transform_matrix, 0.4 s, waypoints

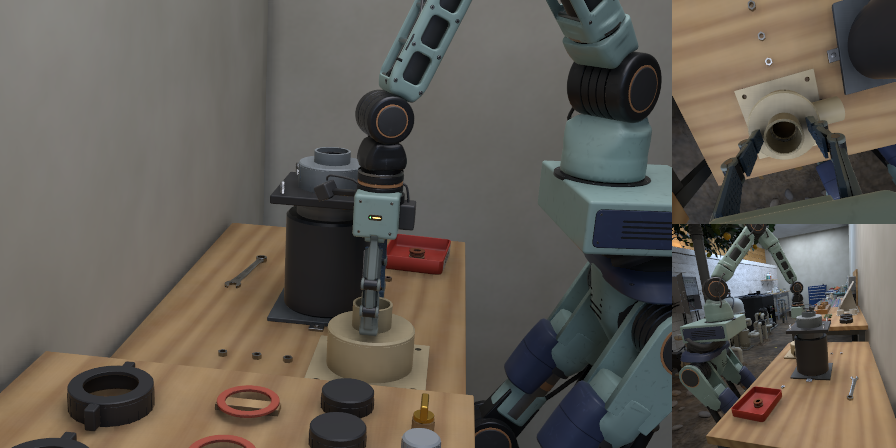R 400 182 94, 0 0 -100, -17 -99 0, 76. Camera 507 1360 571, -4 -96 -28, -100 3 4
matrix: 0.985 -0.170 0.001 0.400 -0.170 -0.985 -0.005 0.182 0.002 0.005 -1.000 0.094; gripper: 0.076

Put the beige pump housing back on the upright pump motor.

matrix: 0.986 -0.170 0.003 0.400 -0.170 -0.985 -0.004 0.182 0.003 0.004 -1.000 0.095; gripper: 0.036
